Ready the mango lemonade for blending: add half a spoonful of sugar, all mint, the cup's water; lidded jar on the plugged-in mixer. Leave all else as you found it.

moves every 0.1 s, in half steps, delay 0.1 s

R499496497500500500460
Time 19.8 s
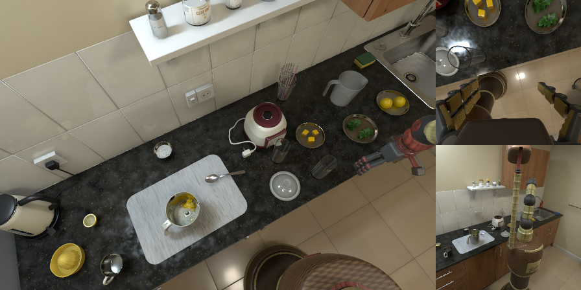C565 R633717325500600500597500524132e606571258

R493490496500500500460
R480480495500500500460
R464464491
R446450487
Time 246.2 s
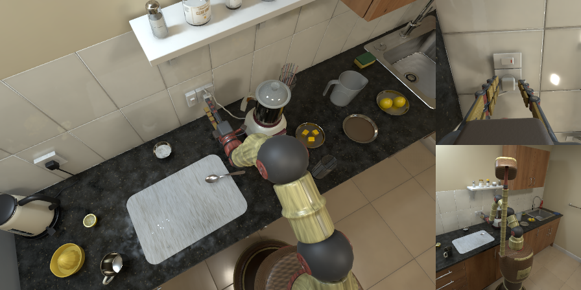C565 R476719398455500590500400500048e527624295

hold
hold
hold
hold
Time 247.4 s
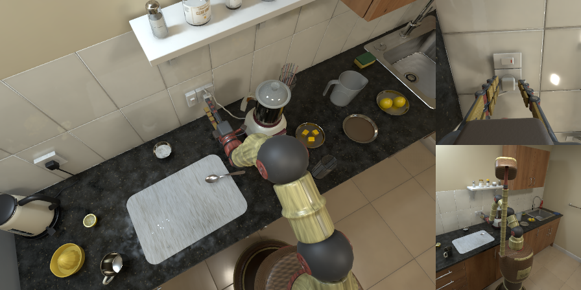C565 R476719398455500590500400500048e527624295

hold
hold
hold
hold
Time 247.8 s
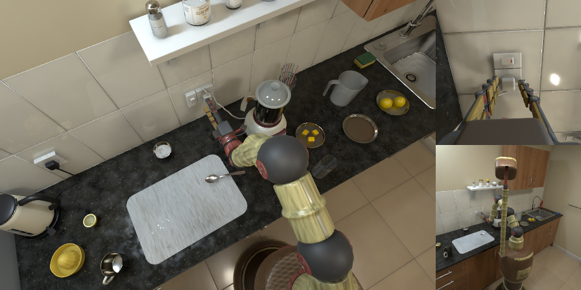C565 R476719398455500590500400500048e527624295

hold
hold
hold
hold
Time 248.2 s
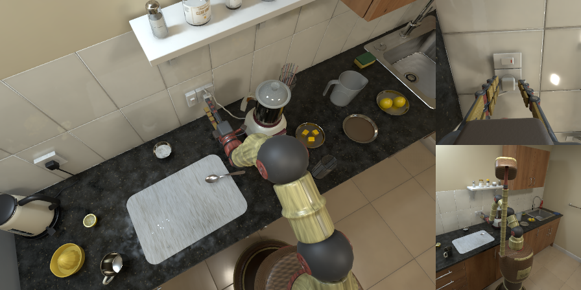C565 R476719398455500590500400500048e527624295

hold
hold
hold
hold
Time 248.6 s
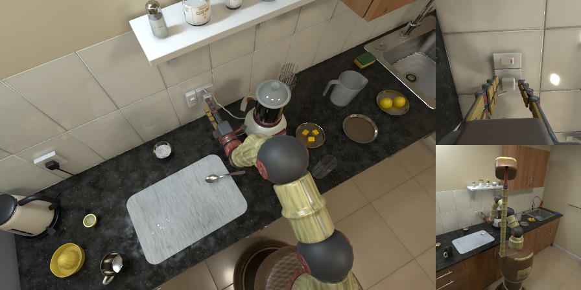C565 R476719398455500590500400500048e527624295

hold
hold
hold
hold
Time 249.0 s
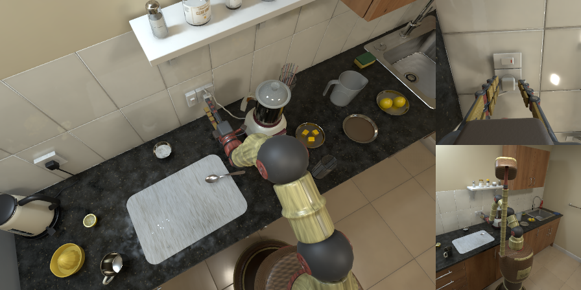C565 R476719398455500590500400500048e527624295

hold
hold
hold
R496496504500498500500
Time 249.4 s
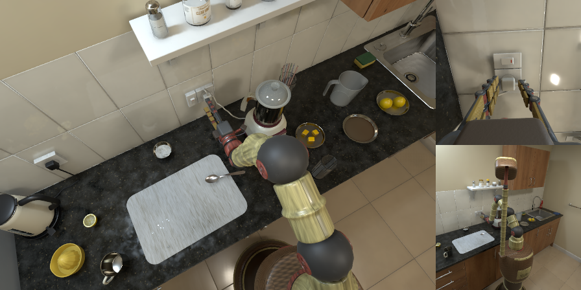C565 R476719398455500590500400500048e527624295

R490498511
R490498515
R492496516501500503500
R492494516
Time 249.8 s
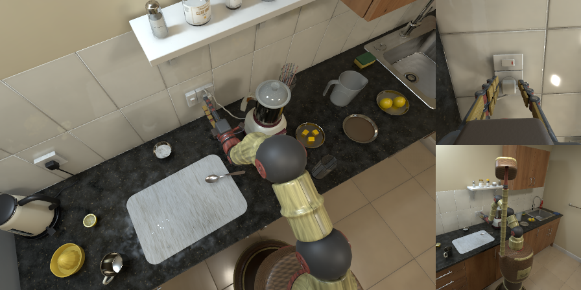C565 R474719401455500589500400500048e527625295

R494496517500500500500
R494496517
R495496515
hold
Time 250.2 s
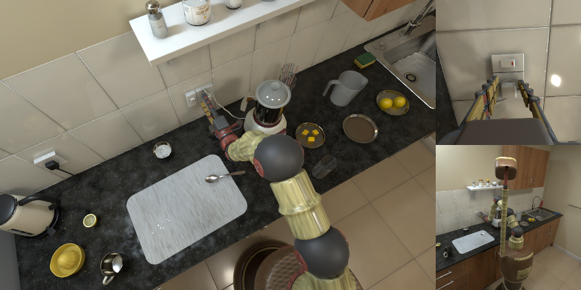C565 R472719405455499589500400500048e526627297

R500494500
R504496497500500500460
R503496499500500500460
R503496499500500500460
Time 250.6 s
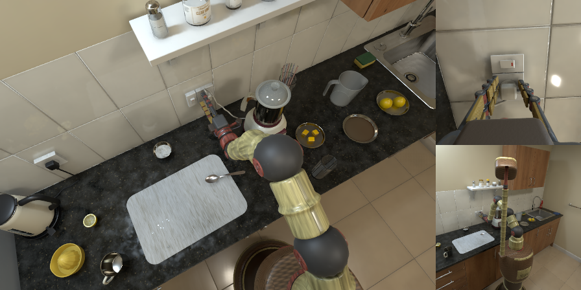C565 R471719406455500589500400500048e526627297

hold
hold
R504496497500500500460
R504496497500500500460
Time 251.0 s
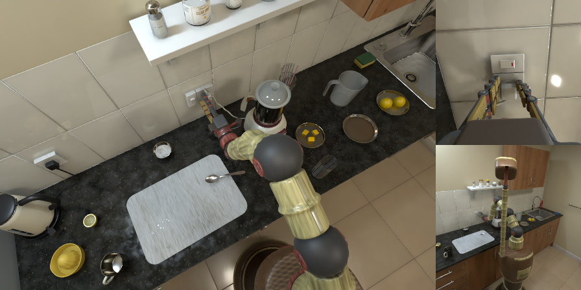C565 R471719406455500589500400500039e526627297

hold
hold
hold
hold
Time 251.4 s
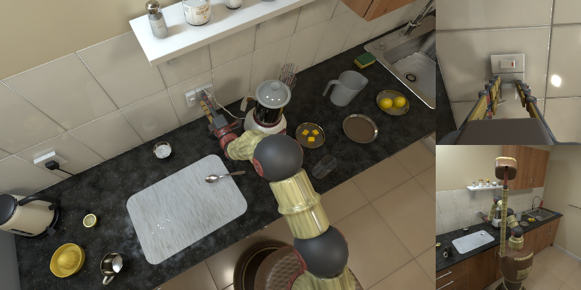C565 R471719406455500589500400500039e526627297

hold
hold
hold
hold
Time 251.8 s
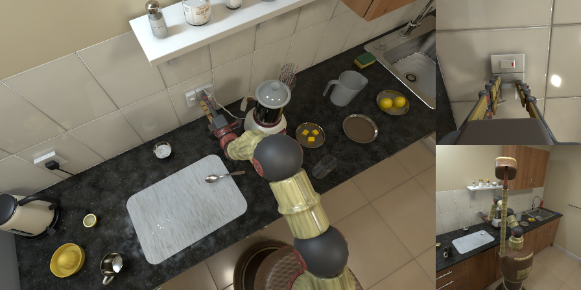C565 R471719406455499589500400500038e526627297

hold
hold
hold
R504494497
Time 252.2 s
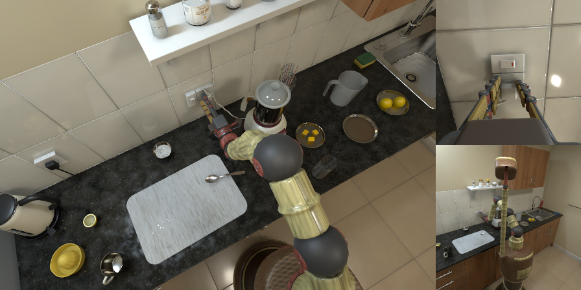C565 R471719406455499589500400500038e526627297

hold
hold
hold
hold
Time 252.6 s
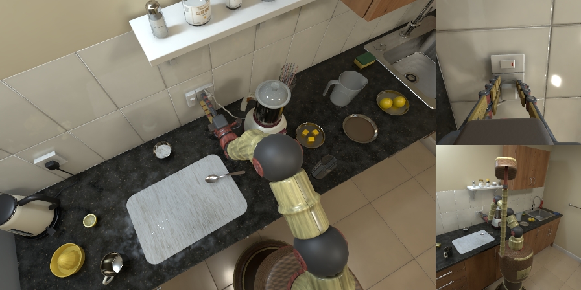C565 R471719406455500589500400500038e526627297

hold
hold
hold
hold
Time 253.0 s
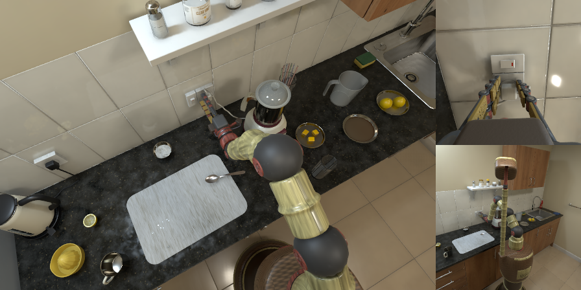C565 R471719406455500589500400500038e526627297

hold
hold
hold
hold
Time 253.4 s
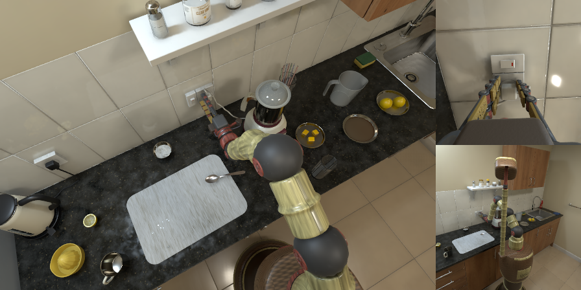C565 R471719406455500589500400500038e526627297

hold
hold
hold
hold
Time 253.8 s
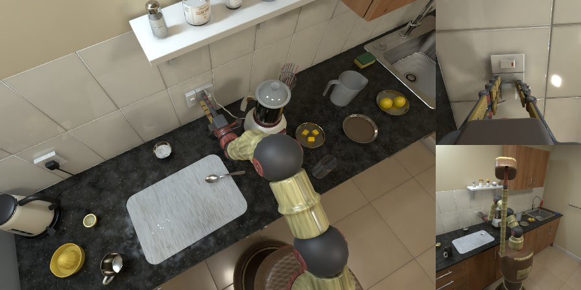C565 R471719406455500589500400500038e526627297

hold
hold
hold
hold
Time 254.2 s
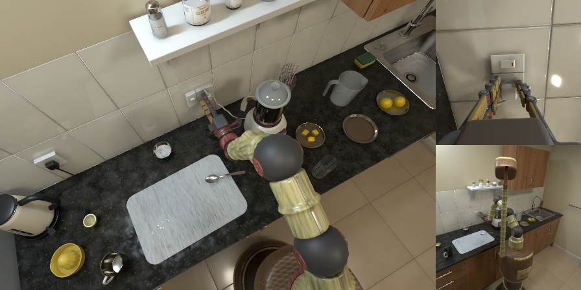C565 R471719406455500589500400500038e526627297

hold
hold
hold
hold
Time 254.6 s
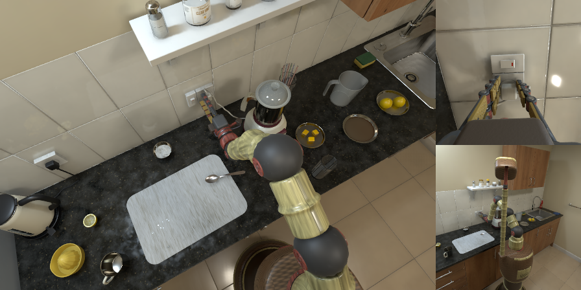C565 R471719406455500589500400500038e526627297

hold
hold
hold
hold
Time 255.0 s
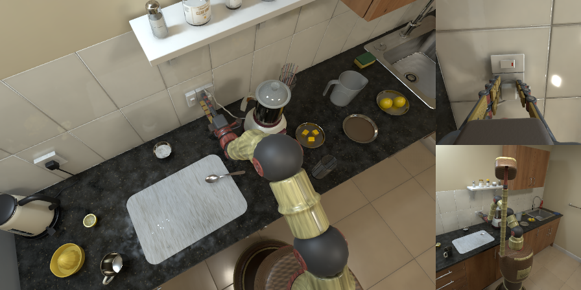C565 R471719406455500589500400500038e526627297

hold
hold
hold
hold
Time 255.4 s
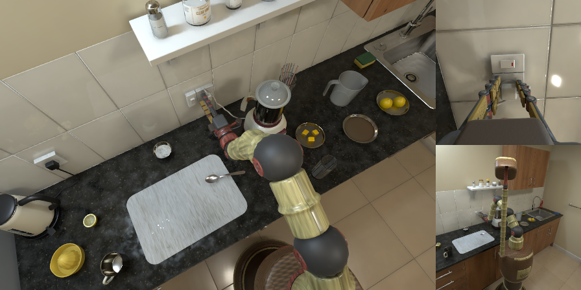C565 R471719406455500589500400500038e526627297

hold
hold
hold
hold
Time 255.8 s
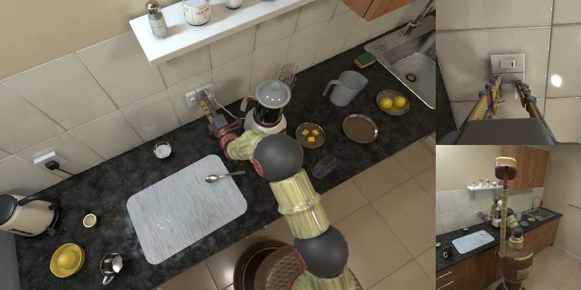C565 R471719406455500589500400500038e526627297

hold
hold
hold
hold
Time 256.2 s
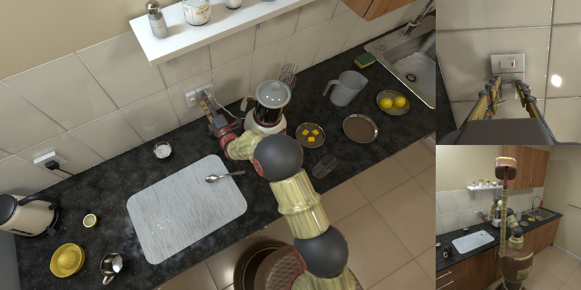C565 R471719406455500589500400500038e526627297

hold
hold
R505494494
R507494490
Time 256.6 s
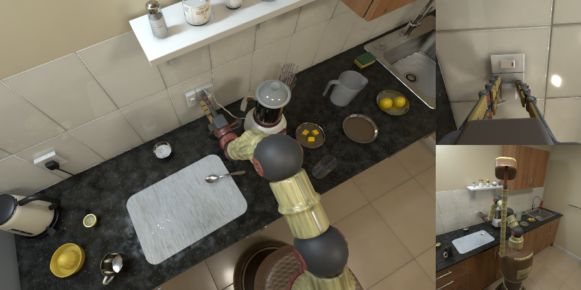C565 R471719406455500589500400500038e526627297

R510494485
R513494478
R515494474
R516494472501500503500
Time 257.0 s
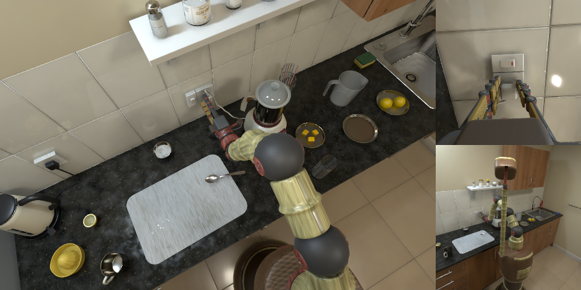C565 R473719403454500589500400500038e527626296

R511498478497500510500
R506500487490500520500
R503498495481500538500
R504496497472500556500
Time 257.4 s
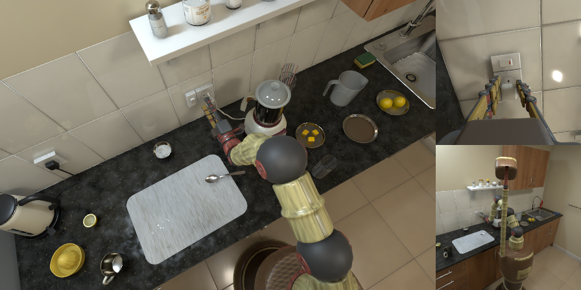C565 R475719399455499589517402508038e527625295

R504496497464500572500
R504496497459500582500
R504496497455498591500
R504496497453498595500
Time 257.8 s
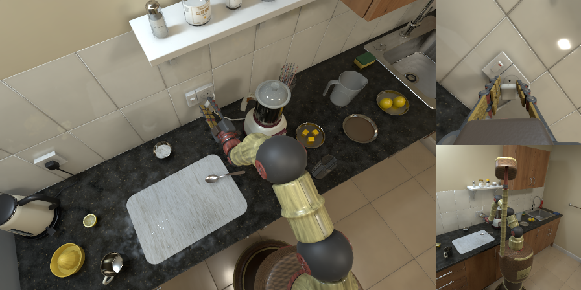C565 R475719399455499589568435534038e527625295

R503496499452500597500
R503496499452500597500
R501494498452500597500
R501494498452500597500
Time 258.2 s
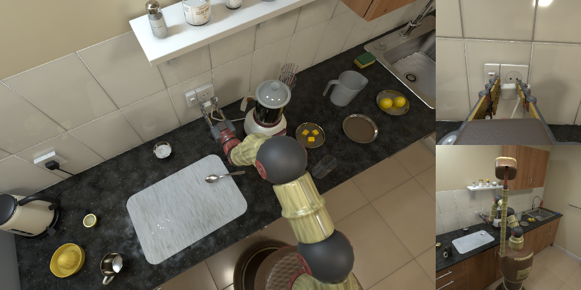C565 R475719399455499589589512545038e527625295

R503496499452498597500
R504496497452498597500
R504496497454500593500
R503496499454500589500
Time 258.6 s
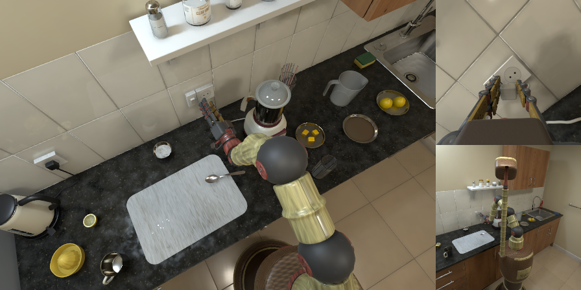C565 R475719399455499589554580528038e527625294

R501496498461500579500
R503494499467500566500
R504496500475500550500
R510496503483500534500
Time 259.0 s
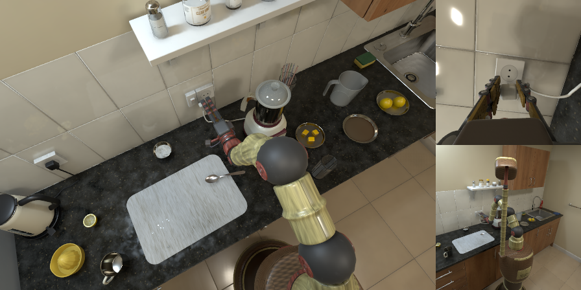C565 R475719399455500589511599506038e527625294

R516496508493500519500
R522496515
R525496517
R523496516
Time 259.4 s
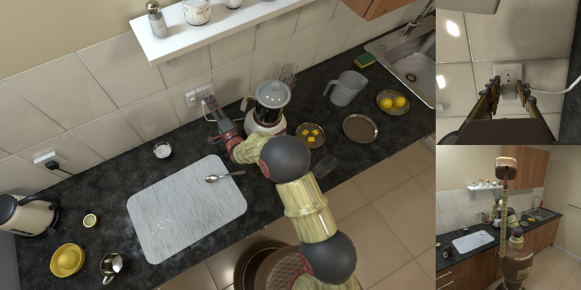C565 R479719403455499589500600501038e530626296

R519496512
R516496508499500502500
hold
Re497500514
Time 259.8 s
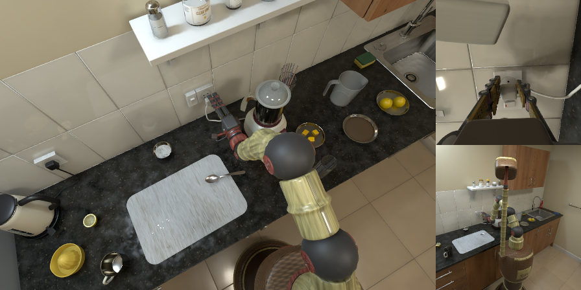C565 R481719405455499589499600500038e532626297

hold
hold
R503496499
hold
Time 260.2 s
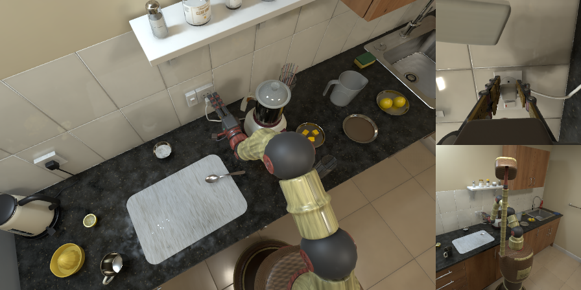C565 R481719405455499589499600500038e532626297

hold
hold
hold
hold
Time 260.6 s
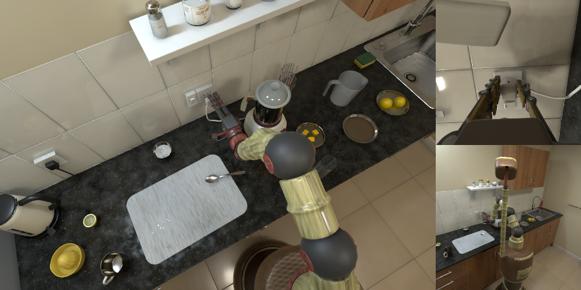C565 R481719405455499589499600500038e532626297

hold
hold
hold
hold
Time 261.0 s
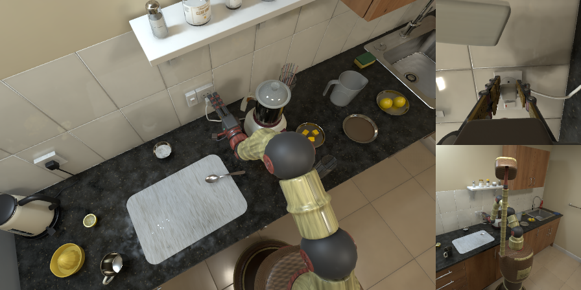C565 R481719405455499589499600500038e532626297

R502496501
R500496504499500502500
R499496506
R500496504
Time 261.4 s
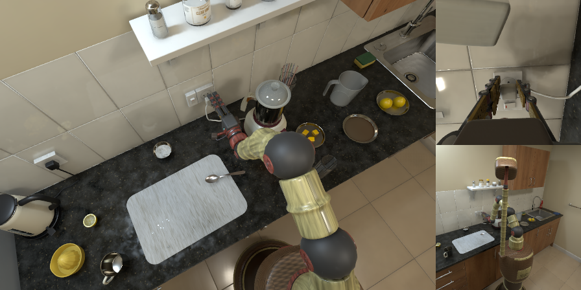C565 R481719406455500589499600500038e532626298

R500496504
R500496504
R500496504
R500494504
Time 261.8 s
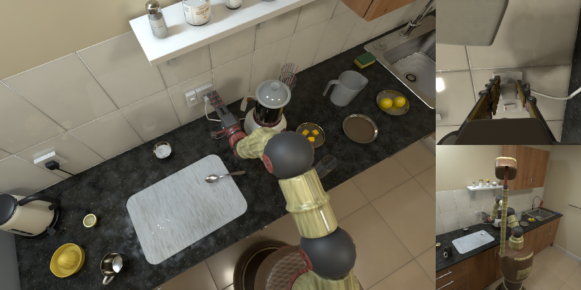C565 R480719407455500589499600500038e532627298

R499494506
R499496506
R499498506
R499496506
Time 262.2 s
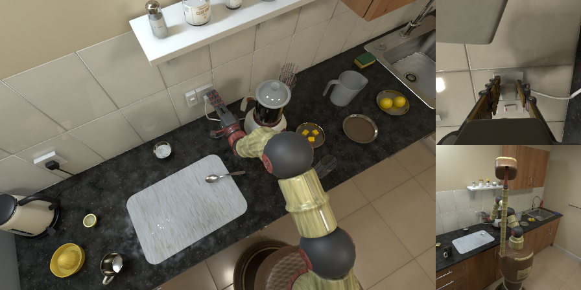C565 R480719408454499589498600500038e531628299

R498496508
R497496510
R496498512
R496498513
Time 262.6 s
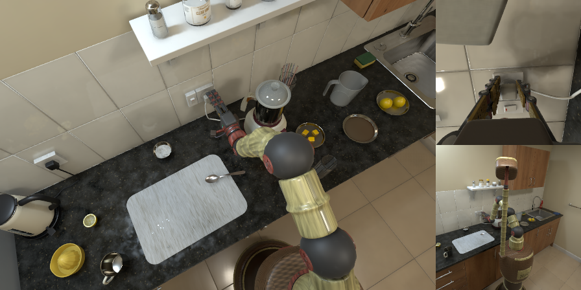C565 R480719408454499589499600500038e532628299

R495496515
R496496513
R496496512
R496496513
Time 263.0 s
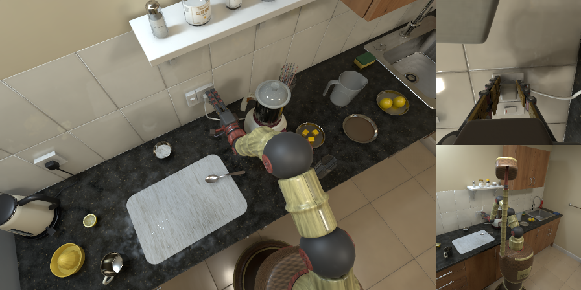C565 R479719410454499589498600500038e531629299

R494496517
R493496519
R492496521
R491496522
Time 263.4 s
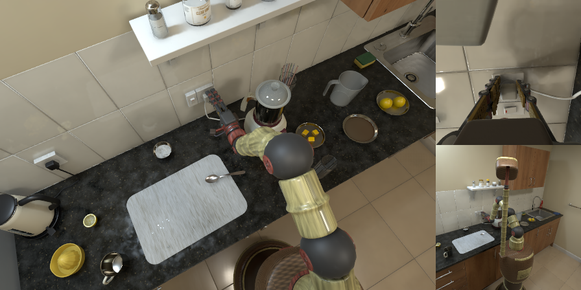C565 R479719410454499589498600500038e531629300

R490496524
R489496526
R488496528
R499500502500500500500
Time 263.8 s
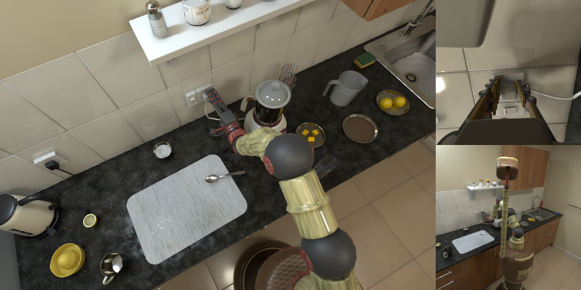C565 R479719410453499588498600500038e531630301

R500498500500502500500
hold
hold
hold
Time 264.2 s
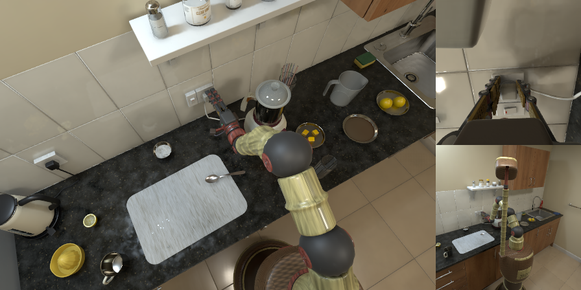C565 R479719411453498588498600501038e531629300

hold
hold
hold
hold
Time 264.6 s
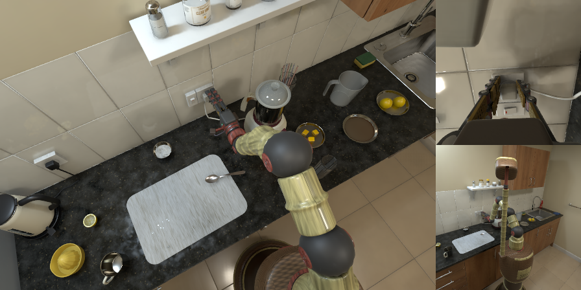C565 R479719411453499588498600500038e531629300

hold
hold
hold
hold
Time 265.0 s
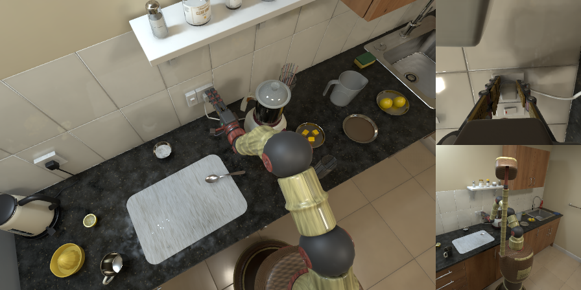C565 R479719411453499588498600500038e531629300

hold
R502496501498502499500
R500496504498504499500
R496496509
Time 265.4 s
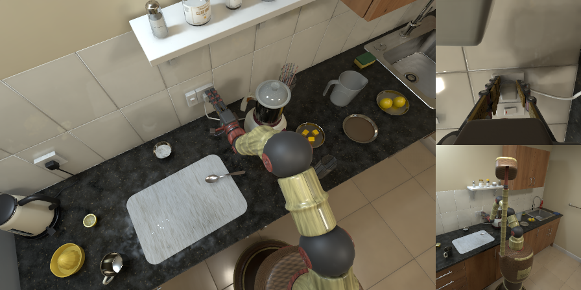C565 R479719411453499589498600500038e531629300

R493496514
R492496521
R490496524
R488496528
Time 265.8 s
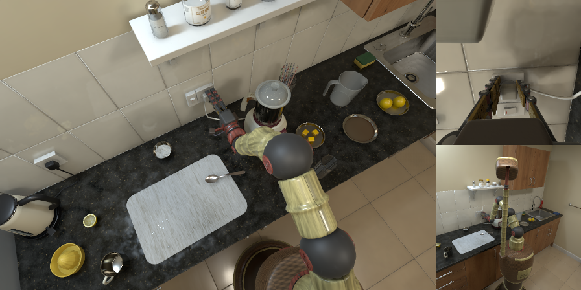C565 R479719411454499589498600500038e531630300

R488496530
R487496527
hold
hold
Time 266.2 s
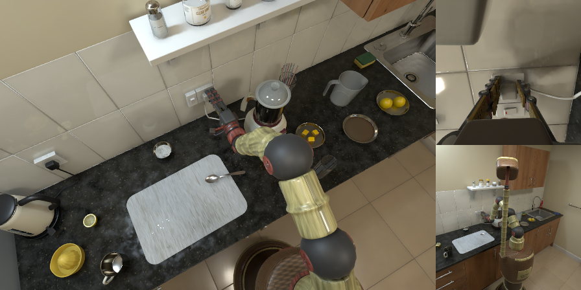C565 R478719411453499589498600500038e531631301

hold
hold
R488496530
hold
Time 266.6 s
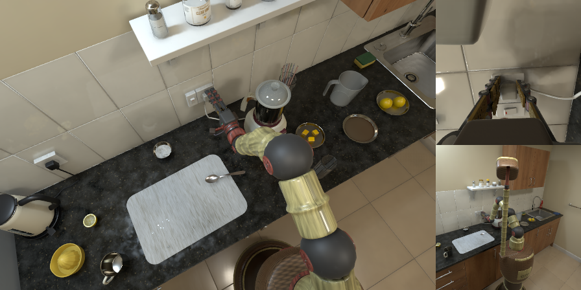C565 R478719411453499589498600500038e531631301

hold
hold
hold
hold
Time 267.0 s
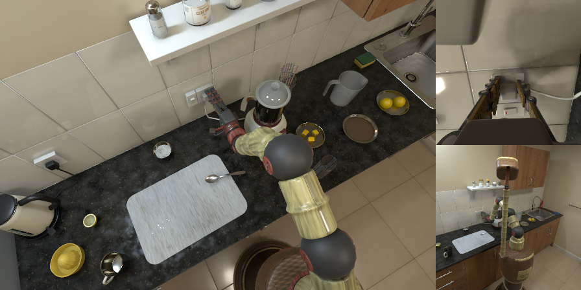C565 R478719411453499589498600500038e531631301

hold
hold
hold
hold
